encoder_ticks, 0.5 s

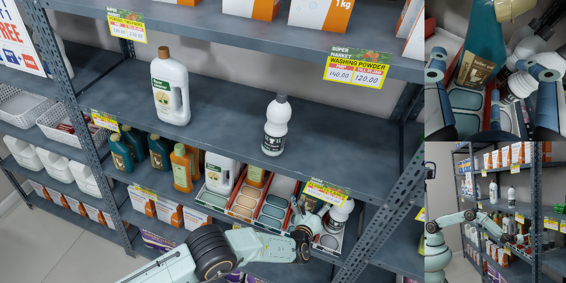R joints 41 65 65 -53 -42 129, 712 -457 116, 96 -14 -25, -15 -99 0, 107, tips 0 -93 141, 42 25 147, -37 22 147. Torso joints 313. Base. Camera -39 -378 1071, 66 30 -69, 41 -91 0
2511,2782,2786,1448,1575,3518,107,0,-93,141,42,25,147,-37,22,147,313,0,0,2048

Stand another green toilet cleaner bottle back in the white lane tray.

2449,2667,3043,1626,1505,3331,108,0,-94,141,42,25,148,-37,22,147,313,0,0,2048
